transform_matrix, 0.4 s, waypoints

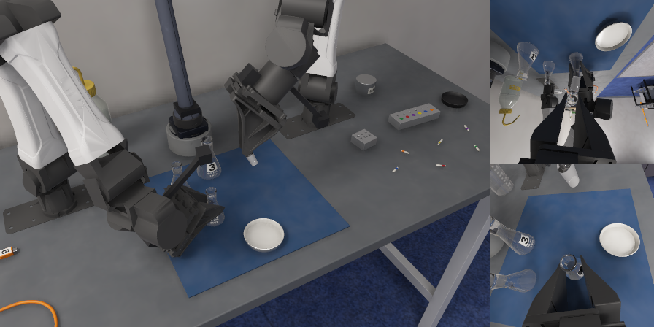R 236 -48 38, -15 71 -69, 97 22 1, 28. L 232 23 142, -7 -70 -71, 96 -25 15, 18. Camera 758 -254 623, -67 35 -66, 46 89 0
right matrix: -0.163 0.975 -0.154 0.236 0.672 0.224 0.706 -0.048 0.722 0.011 -0.692 0.038; gripper: 0.028
left matrix: 0.284 0.956 -0.068 0.232 0.670 -0.249 -0.700 0.023 -0.686 0.154 -0.711 0.142; gripper: 0.018

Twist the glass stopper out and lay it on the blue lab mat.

right matrix: -0.155 0.976 -0.156 0.236 0.675 0.220 0.705 -0.048 0.722 0.004 -0.692 0.038; gripper: 0.019
left matrix: 0.528 0.848 -0.044 0.232 0.756 -0.493 -0.431 0.072 -0.387 0.194 -0.901 0.120; gripper: 0.009
